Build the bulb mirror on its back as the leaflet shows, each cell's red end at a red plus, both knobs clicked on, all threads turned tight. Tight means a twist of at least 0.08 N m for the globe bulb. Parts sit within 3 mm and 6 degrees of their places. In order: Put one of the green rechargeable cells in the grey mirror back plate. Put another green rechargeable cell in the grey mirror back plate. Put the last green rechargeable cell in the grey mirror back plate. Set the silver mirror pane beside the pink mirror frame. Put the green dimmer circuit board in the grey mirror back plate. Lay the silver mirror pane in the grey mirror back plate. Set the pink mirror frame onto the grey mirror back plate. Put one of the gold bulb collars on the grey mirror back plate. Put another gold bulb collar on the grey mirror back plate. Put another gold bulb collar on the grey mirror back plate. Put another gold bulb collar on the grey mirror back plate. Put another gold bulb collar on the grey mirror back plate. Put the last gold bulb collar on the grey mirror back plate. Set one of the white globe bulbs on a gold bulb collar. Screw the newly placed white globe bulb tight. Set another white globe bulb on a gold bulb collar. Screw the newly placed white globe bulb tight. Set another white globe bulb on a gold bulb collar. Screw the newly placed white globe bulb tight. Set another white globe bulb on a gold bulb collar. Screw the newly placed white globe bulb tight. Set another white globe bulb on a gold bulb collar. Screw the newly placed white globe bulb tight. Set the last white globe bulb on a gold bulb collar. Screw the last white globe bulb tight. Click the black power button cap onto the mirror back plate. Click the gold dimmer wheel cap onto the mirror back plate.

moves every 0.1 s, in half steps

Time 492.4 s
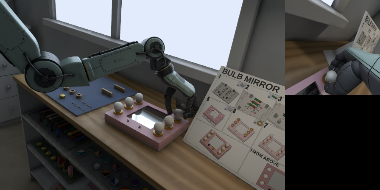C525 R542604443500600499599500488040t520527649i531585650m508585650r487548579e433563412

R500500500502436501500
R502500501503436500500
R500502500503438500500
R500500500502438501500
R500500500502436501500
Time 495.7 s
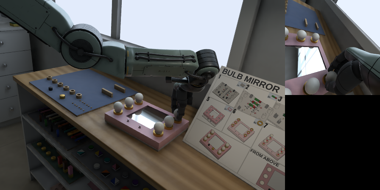C525 R542605443500600500501500600027t519532649i531576650m508578650r487548575e462540401

R500498500500544500500t500510498m500495498r500500497
R500498500500548500500t501512498i499494499m500494498r500501497
R500498500500558500500t501513497i499493499m500493498r500501497
R500498500500568500500r500501497
R500498500498570499500m500493497r500501497
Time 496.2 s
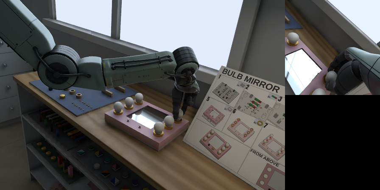C525 R542605443499600500552500586026t519532649i531576650m508578650r487549570e447556401

R498498499498566499500i498493498
R498498499500564500500
R498498499500564500500r500502499
R498498499498564499500
R498498499498564499500
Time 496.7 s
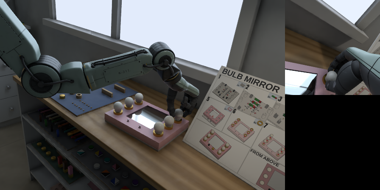C525 R542605443499600501592500538026t519533649i531576650m508578650r487552567e435563405

R498498499497564500500
R498498499497562500500
R498498499497562500500
R498498499497564500500
R498498499499566502500
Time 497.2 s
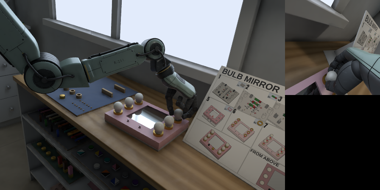C525 R543605443500600501597500478026t520533649i531577650m508578650r487552567e433563412

R498498499499568502500
R497498500497570503500
R496496499497572503500
R496496499497570503500
R496496499499562502500
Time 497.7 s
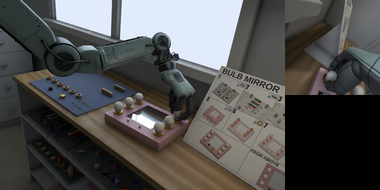C525 R543605443500600501562501421026t520533649i531577650m508578650r487552567e444552423

R496496499499554502500t499512497
R497496500497550503500
R497496500497540503500t499507499i499496499m500496499
R496498499500520503500t500501500i500499500m500499500
Rt501500500i500501500m500501500
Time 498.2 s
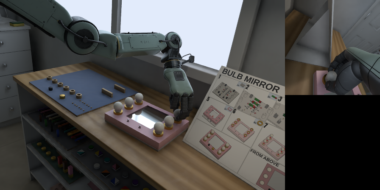C525 R543605442500600500527500404027t519532649i531577650m508579650r487552567e455538430

Rt501499500i500501500
Ri500501500m500501500
Rt499499500i500501500m500501500
Rt499496499i499504499m500504499
Rt499500499i499500499m500500499
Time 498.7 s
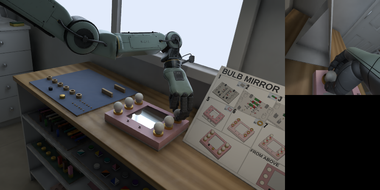C525 R542605442500600500527500404034t520528649i531581650m508582649r487552567e455538430

Rt500497500i499503500m500503500
Rt500497500i500505500m500503500r500498505
Rt500498500r500498506
Rm500502500r500499506
Rr500499506
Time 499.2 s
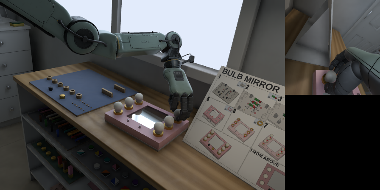C525 R542605442499600500527501404040t520526648i530586650m508585649r487550574e455538430

R500500500500498500500r500499506
R500500500500482500500r500498505
R500500500500462500500r500499503
R497500500498452499500
R498500499500448497500
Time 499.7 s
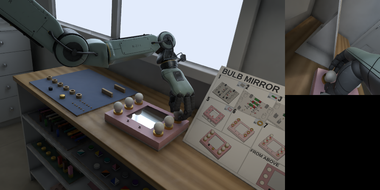C525 R542605443499600500554500416040t520526648i530586650m508585649r487548580e448547426

R500502500501440498500
R500500500500432500500
R500500500500430500500
R500500500503432500500
R501500498503432500500
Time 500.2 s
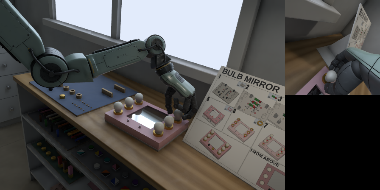C525 R542605443499600500594501466040t520526648i530586650m508585649r487548580e436560416

R501500498501434498500
R500502500501436498500
R500502500503436500500
R500500500503436500500
R500500500502438501500
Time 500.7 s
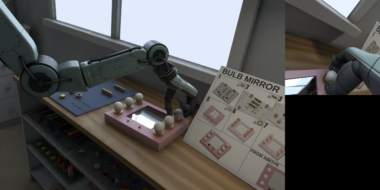C525 R542605443500600499596500528040t520526648i530586650m508585649r487548580e433564407

R501500498502438501500
R501500498502436501500
R500500500503436503500
R500500500503436503500
R501500498502434501500
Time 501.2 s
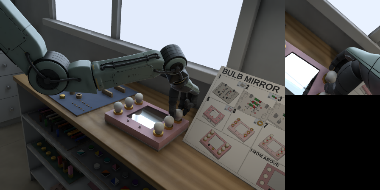C525 R542605442500600499562500579040t520526648i530586650m508585649r487548580e442559402

R500500500502430501500
R500498500503432503500
R500498500503442503500
R500498500500452503500
R499498502500456503500
